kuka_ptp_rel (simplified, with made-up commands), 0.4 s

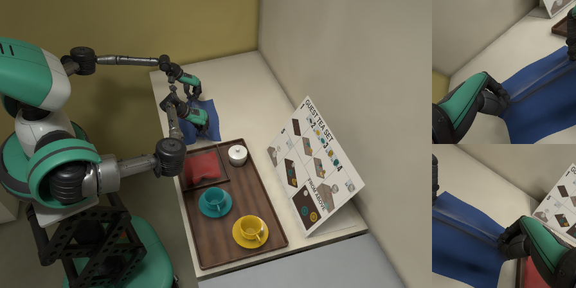R joints 77 7 -93 75 36 -79 102, 563 56 58, 5 10 -99, 92 -39 0, 0, tips 15 39 124, 23 51 126, 4 49 125, -12 47 122, -27 49 110. L joints 74 46 -83 70 85 -40 1, 633 233 58, -4 -9 -100, -92 38 0, 0, tips 15 -38 124, 20 -51 126, 5 -49 124, -13 -47 122, -28 -49 109. Torso joints 284. Base. Camera 106 -910 1142, 32 58 -75, 85 -53 -5

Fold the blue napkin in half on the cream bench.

R: PTP_REL {A1 3.85, A2 1.85, A3 1.23, A4 12.25, A5 3.21, A6 -8.75, A7 3.40}
R: GRIP(0.2)
L: PTP_REL {A1 2.64, A2 12.81, A3 0.50, A4 18.47, A5 -4.22, A6 -3.94, A7 10.05}
